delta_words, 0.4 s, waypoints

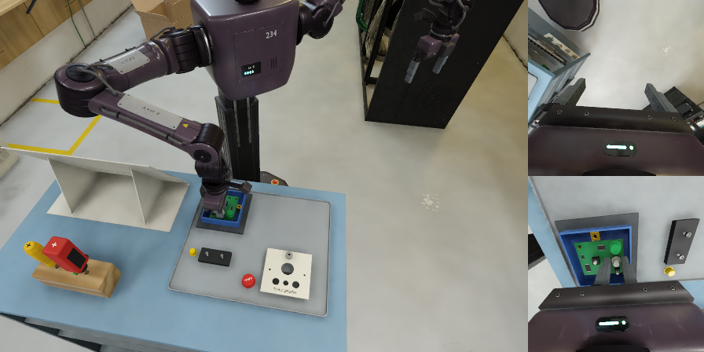R -135 766 490, 0 100 0, -17 0 -99, 20. L 504 529 850, 0 100 0, 89 0 45, 110. Base. Camera 822, 0 78 63, 100 1 0

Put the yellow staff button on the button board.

R left 6 up 23 near 10 tipaway 0 open 14 L right 0 tipaway 0 B500500500
